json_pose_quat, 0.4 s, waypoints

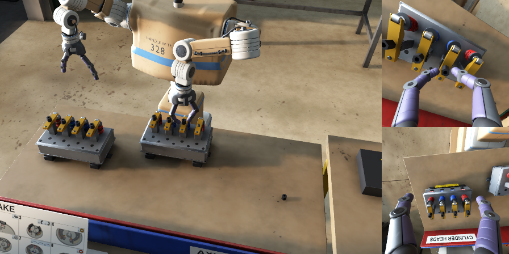R 325 -307 298, 0 0 -100, 0 100 0, 126, tips 0 -74 146, 0 74 147. L 323 131 182, 0 0 -100, -59 81 0, 24, tips 0 21 146, 0 -20 146. Base. Camera 1322 510 1142, -69 -24 -68, -34 94 1
{"right": {"position": [0.325, -0.307, 0.298], "rotation": [0.001, 0.000, -1.000, 0.000], "gripper": 0.126, "thumb": [0.000, -0.074, 0.146], "index": [0.000, 0.074, 0.147]}, "left": {"position": [0.323, 0.131, 0.182], "rotation": [0.001, -0.308, 0.951, -0.001], "gripper": 0.024, "thumb": [0.000, 0.021, 0.146], "index": [0.000, -0.020, 0.146]}, "base": [0.000, 0.000, 0.000]}

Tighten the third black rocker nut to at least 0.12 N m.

{"right": {"position": [0.324, -0.307, 0.298], "rotation": [0.001, 0.000, -1.000, 0.001]}, "left": {"position": [0.323, 0.132, 0.182], "rotation": [0.001, -0.306, 0.952, -0.002], "gripper": 0.014, "thumb": [0.000, 0.016, 0.146], "index": [0.000, -0.016, 0.146]}}
